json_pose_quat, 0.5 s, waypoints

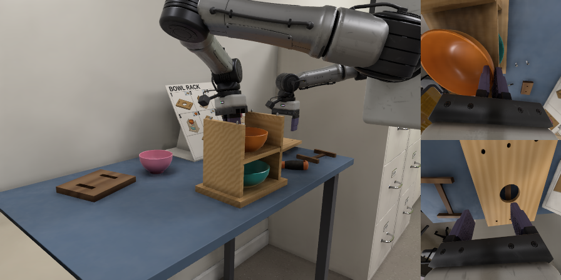R 468 -328 104, 0 0 -100, 100 -3 0, 71. L 446 93 157, -19 8 -98, 90 -38 -21, 9. Base. Camera -71 915 368, 57 -79 -24, -81 -59 1
{"right": {"position": [0.468, -0.328, 0.104], "rotation": [0.000, 0.716, 0.698, 0.002], "gripper": 0.071}, "left": {"position": [0.446, 0.093, 0.157], "rotation": [0.088, -0.828, -0.551, 0.056], "gripper": 0.009}, "base": [0.000, 0.000, 0.000]}

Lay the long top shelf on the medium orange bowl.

{"right": {"position": [0.468, -0.328, 0.102]}, "left": {"position": [0.447, 0.093, 0.160], "rotation": [0.089, -0.828, -0.551, 0.056], "gripper": 0.026}}
